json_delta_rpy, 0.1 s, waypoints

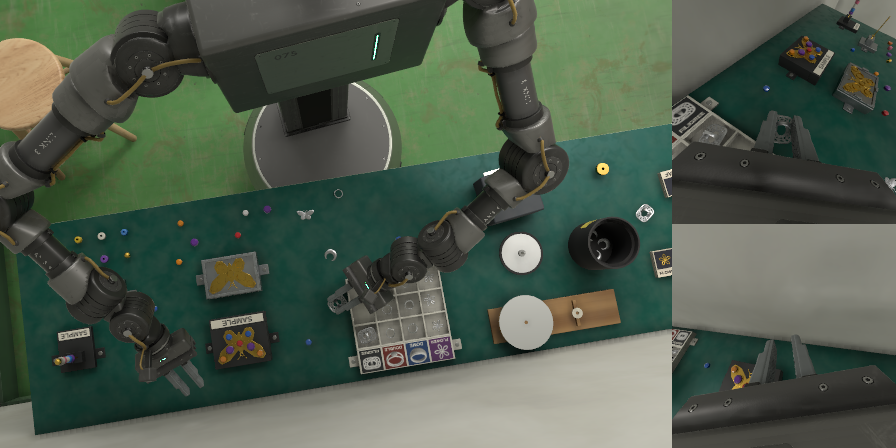R 597 -421 145, 78 21 -59, 26 -97 0, 22. L 516 -87 72, 24 -78 -58, -95 -30 0, 21. Base. Camera 476 -79 1354, -10 3 -99, 26 97 0

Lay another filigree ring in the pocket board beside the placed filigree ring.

{"right": {"position": {"x": 0.0, "y": -0.1, "z": 0.0}}, "left": {"position": {"x": 26.8, "y": 37.9, "z": -5.9}, "rotation": {"roll": 0.0, "pitch": -0.1, "yaw": -8.6}, "grip": 0.13}, "base": {"forward": -0.3, "left": 0.0, "turn_left": 0.1}}
